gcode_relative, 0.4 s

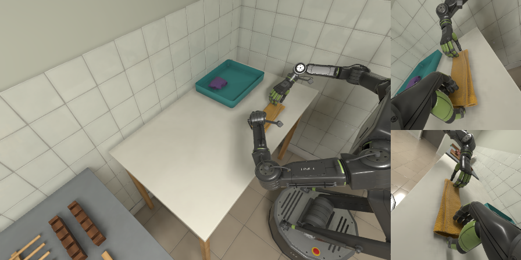R 517 -231 832, 4 15 -99, 25 95 16, 44, tips 15 17 124, 21 76 125, 4 76 125, -12 76 121, -28 79 109. L 507 11 832, 5 -15 -99, -34 93 -16, 44, tips 15 -17 124, 21 -76 125, 4 -76 125, -13 -76 122, -28 -78 109. Base. Camera 213 820 1722, 47 -47 -75, -75 -66 -6

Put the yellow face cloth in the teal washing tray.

T1 G91 G1 X-1.0 Y0.7 Z-14.8 A0.0 B0.0 C0.0 S43.7
T2 G91 G1 X0.1 Y0.2 Z-15.2 A0.0 B0.0 C0.0 S43.7
